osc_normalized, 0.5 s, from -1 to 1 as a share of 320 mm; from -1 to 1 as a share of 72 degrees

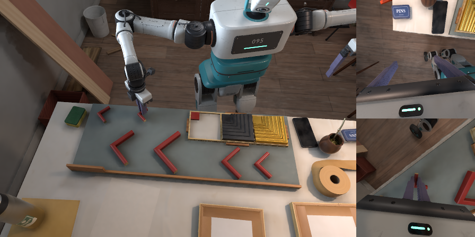R 233 -514 53, 0 -1 -100, 86 51 0, 11. L 291 364 212, 0 0 -100, 0 -100 0, 128. Base. Camera 871 -448 975, -52 8 -85, 16 99 -1

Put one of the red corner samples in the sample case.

[0.086, 0.157, 0.121, 0.001, 0.001, 0.412, 0.86, 0.000, 0.000, 0.000, 0.000, 0.000, 0.000, -1.00, 0.000, 0.000, 0.000]
